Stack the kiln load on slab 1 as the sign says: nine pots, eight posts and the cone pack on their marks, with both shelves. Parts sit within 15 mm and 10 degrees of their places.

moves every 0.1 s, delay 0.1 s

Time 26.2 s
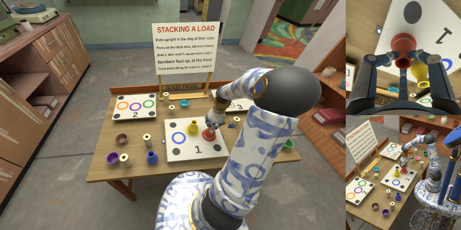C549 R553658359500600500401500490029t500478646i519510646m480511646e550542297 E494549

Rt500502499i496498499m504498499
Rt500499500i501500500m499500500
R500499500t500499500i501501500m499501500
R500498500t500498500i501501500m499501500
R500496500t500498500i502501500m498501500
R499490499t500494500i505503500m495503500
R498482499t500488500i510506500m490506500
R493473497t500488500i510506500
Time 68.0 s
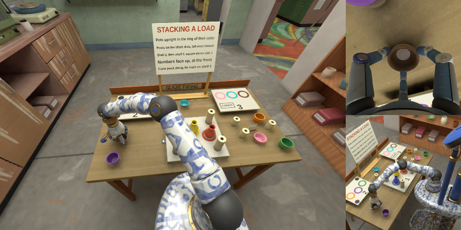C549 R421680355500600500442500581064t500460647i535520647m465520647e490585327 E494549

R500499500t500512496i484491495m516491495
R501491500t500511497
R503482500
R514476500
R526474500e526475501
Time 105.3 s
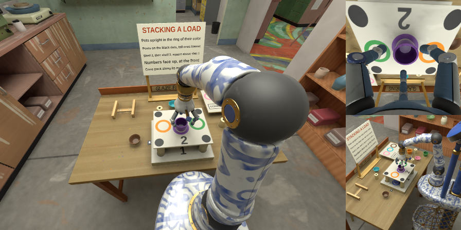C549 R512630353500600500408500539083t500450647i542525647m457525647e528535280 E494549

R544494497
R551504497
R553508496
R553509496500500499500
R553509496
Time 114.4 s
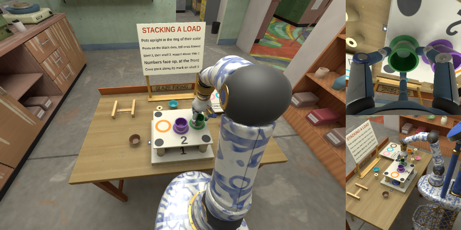C549 R532638361500600500401500510061t500462646i534519646m466519646e530537289 E494549

R502481500t500489500i509505500m491506500
R508472502500498500500t500489500i509505500m491505500
R516468505500497500500m494504500
R529474511500496500500
R540486515500495500500
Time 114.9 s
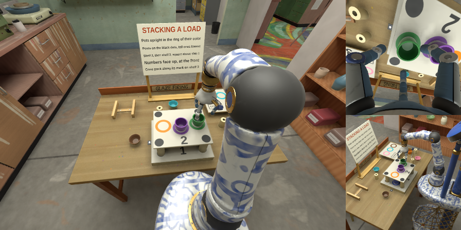C549 R537626363500600500400500507083t500450646i543525646m457525646e531536285 E494549

R547500517500495499500
R549510517500494499500
R548516517500494499500
R548519517501494499500
R548520517501495499500
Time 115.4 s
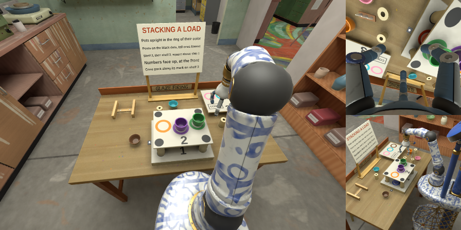C549 R561629371500600500400500497085t500449646i543525646m456525646e536540296 E494549

R547520516501495499500
R547521516501495499500
R547522516501494499500e520521527
R546523517501494499500e521524527
R545523517501495499500
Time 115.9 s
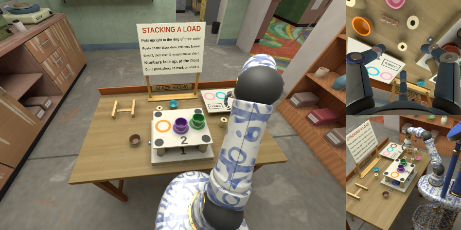C549 R586640380501600500401501486085t500449646i543525646m456525646e547550311 E494549

R546524517501495499500
R546525516501494499500
R544526516501494499500
R542527516501495499500
R539528515502496499500
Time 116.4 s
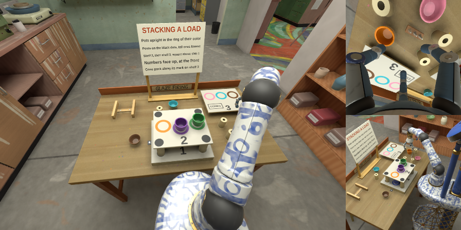C549 R612654389501600500403501475085t500449646i543525646m456525646e565571325 E494549

R533528512502496499500
R523523509501497499500
R513518506
R506512503501499499500
R502507501
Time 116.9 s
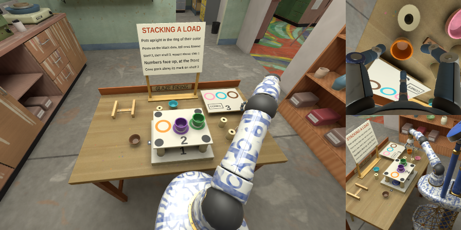C549 R623665393501600501404502471085t500449646i543525646m456525646e573585328 E494549

R500503500
hold
hold
hold
R501505501
R501512501
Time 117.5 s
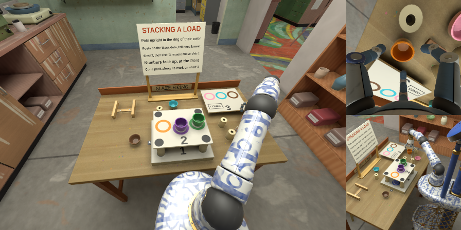C549 R623666393502600502404502471085t500449646i543525646m456525646e574586329 E494549

R501518500
R501519499
R500516500
R500512500
R500508500
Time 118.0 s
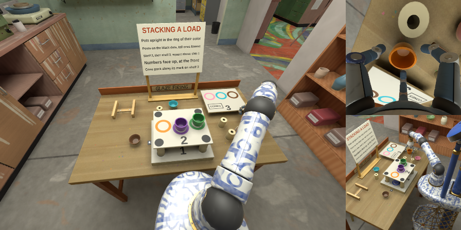C549 R624675393502600502404502471085t500449646i543525646m456525646e575589330 E494549

R500504500
hold
hold
R500500500
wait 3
Rt500506500i495497500m505497500
Rt500512500i490494500m510494500
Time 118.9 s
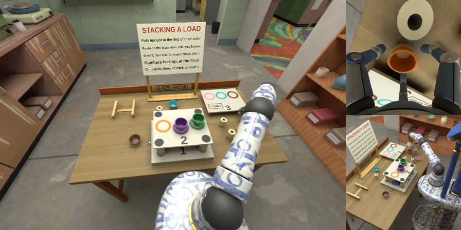C549 R624677393502600502404502471085t500449646i543525646m456525646e575590330 E494549

Rt500512500i489494500m510494500
Rt500512500i490494500m510494500
Rt500504500i497498500m503498500
Rt500504499i496498499m506497499
Rt500507498i491495498m511493497
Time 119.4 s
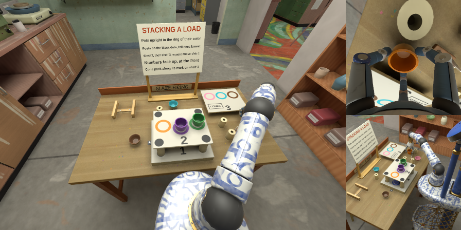C549 R624677393502600502404502471060t500462647i533519646m466520647e575590330 E494549

Rt500512497i486492496m516490495
R499495500t500511497
R499485500m514491495
R495473499
R488462496
R478457493m513491496e480463493
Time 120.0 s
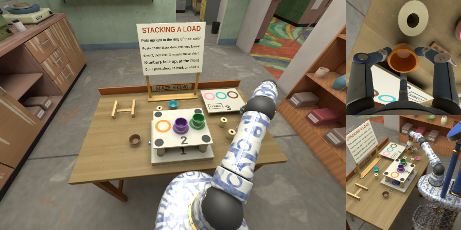C549 R622669393502600502404503471057t500463646i531518646m468519646e572583328 E494549

R469457491500499501500
R461461490
R457464489499499500500
R454467488499499500500
R453470487
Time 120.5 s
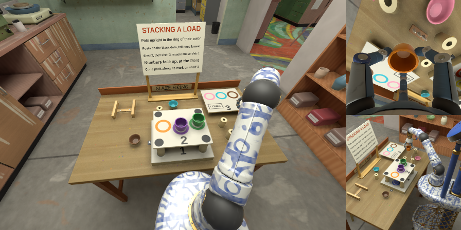C549 R606650389502600503405503470057t500463646i531518646m468519646e561565322 E494549

R452473487499499501500
R451474487
R450475487499499501500
R449477487499499501500
R449478487499499501500
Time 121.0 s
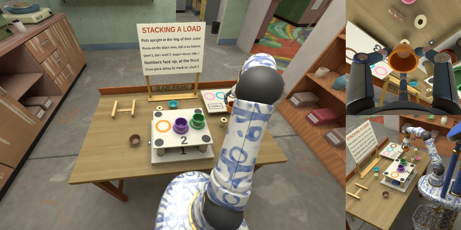C549 R579635381502600503405502468057t500463646i531518646m468519646e544547307 E494549

R448479487499499501500
R449480486
R449480486499499500500
R448481486499498500500
R448482487
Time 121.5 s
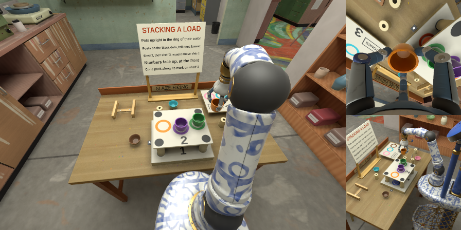C549 R554625375502600502406502466057t500463646i531518646m468519646e536541297 E494549

R447484487500499501500m512490496
R447485486
R447487486499499501500
R447489486
R446493486499498501500
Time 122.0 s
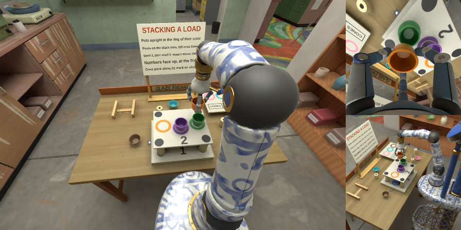C549 R526616368502600502407502465057t500463646i531518646m467518646e530537287 E494549

R446496486
R446503486
R447511486500499501500
R453522487
R461532490500499501500
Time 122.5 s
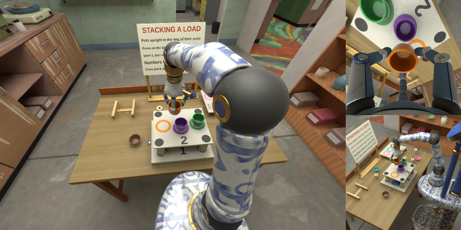C549 R498617360502600502407502463057t500463646i531518646m467518646e525536284 E494549

R472538493e486505511
R484537496e488505510
R493530498
R499522499
R500515500
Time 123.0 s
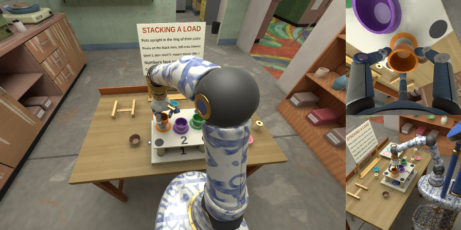C549 R485634357501600502408502462057t500463646i531518646m467518646e519539289 E494549

R500509500
R501505500
Ri489492496m513492496
hold
R500501500
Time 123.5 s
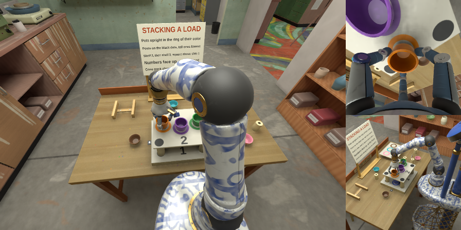C549 R485639357501600502408502462057t500463646i531518646m467518646e518539291 E494549

hold
Rt500506499i494496499m507495499
R500500500t500501500i499500500m500500501
Rt500499500i501501500m499500500
R500499500t500498500i501501500m499501500
Rt500498500i502501500m499501499
R501498500t500497500i502501500m498501500
R501493500t500492500i508504500m493504500
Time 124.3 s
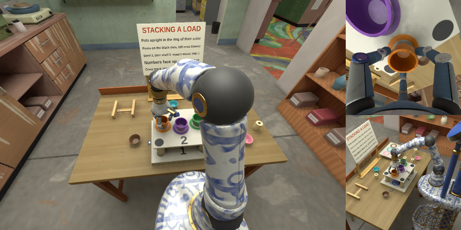C549 R485639356501600502408502462062t500461646i533519646m465520647e519539291 E494549

R500485500t500491500i509505500m492505500
R499477504i508505500
R498469511t500496500
R496472523500501500500
R494483536500502501500
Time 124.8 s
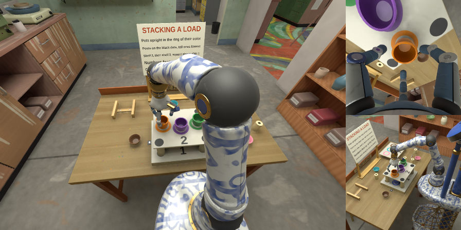C549 R484628360501600502408501462081t500451646i542524646m458524646e519539291 E494549

R492497546500502501500
R492509550501502501500
R492517550502502500500
R492522549502502501500
R492526547502503501500
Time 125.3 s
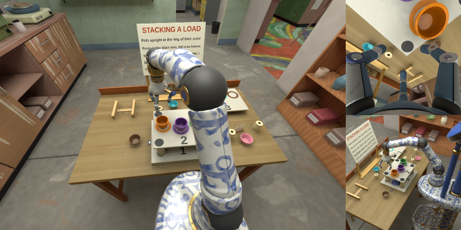C549 R481628381500600502406501465082t500451646i542525646m457524646e514549307 E494549

R493529545
R493533542502502501500
R493537539502502501500
R494540533
R496541525501501501500
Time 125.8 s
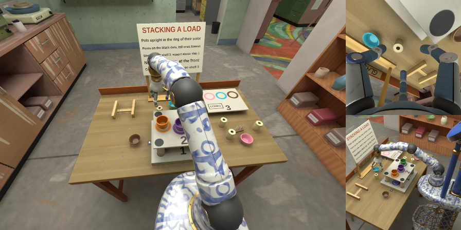C549 R476646405499600503405500469082t500451646i542525646m457524646e507574330 E494549

R498537516501501501500
R499528508
R499518503502501500500
R499510501
R500505500
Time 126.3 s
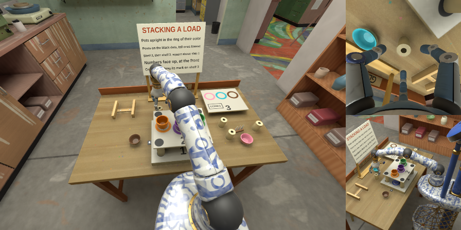C549 R475661411498600504404500470082t500451646i542525646m457524646e506583334 E494549

hold
hold
hold
R501506499t500506500i495497500m505497500
R501512498t500511500i490494500m510494500
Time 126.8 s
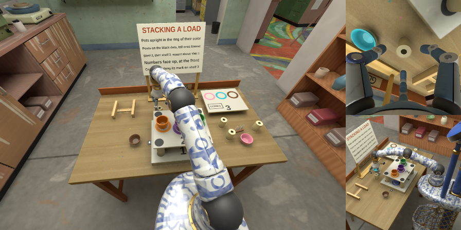C549 R476663411498600505404500471081t500451646i542524646m458524646e506583334 E494549

R501517498t500503500i497498500m504498500
R501519499t500506499i492495499m509495499
R501518500t500503500i498499500m502499500
R500514500i496498500m504498500
R500508500t500500501i500500501m500500501
